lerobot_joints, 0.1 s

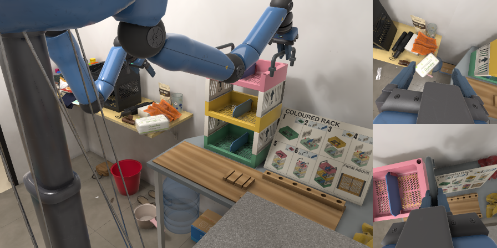R joints 7 60 71 4 -103 -6, 777 -289 1327, 47 1 -89, 1 -100 -1, 17. L joints 19 15 117 7 -93 -8, 592 361 1172, 64 9 -77, 14 -99 0, 94. Torso joints 832. Base. Camera -413 -775 1624, 68 58 -45, 65 -76 0
{"right_j1.pos": 7.2, "right_j2.pos": 60.0, "right_j3.pos": 70.6, "right_j4.pos": 4.0, "right_j5.pos": -103.1, "right_j6.pos": -5.9, "right_grip.pos": 18, "left_j1.pos": 18.9, "left_j2.pos": 15.2, "left_j3.pos": 117.3, "left_j4.pos": 7.1, "left_j5.pos": -92.9, "left_j6.pos": -7.9, "left_grip.pos": 100, "t1.pos": 831.8, "forward.pos": 0.0, "left.pos": 0.0, "turn_left.pos": 0.0}

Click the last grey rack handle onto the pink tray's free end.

{"right_j1.pos": 4.4, "right_j2.pos": 64.9, "right_j3.pos": 63.7, "right_j4.pos": 2.7, "right_j5.pos": -100.6, "right_j6.pos": -3.8, "right_grip.pos": 0, "left_j1.pos": 18.9, "left_j2.pos": 15.2, "left_j3.pos": 117.3, "left_j4.pos": 7.1, "left_j5.pos": -92.9, "left_j6.pos": -7.9, "left_grip.pos": 100, "t1.pos": 831.7, "forward.pos": -0.1, "left.pos": -0.1, "turn_left.pos": 0.0}
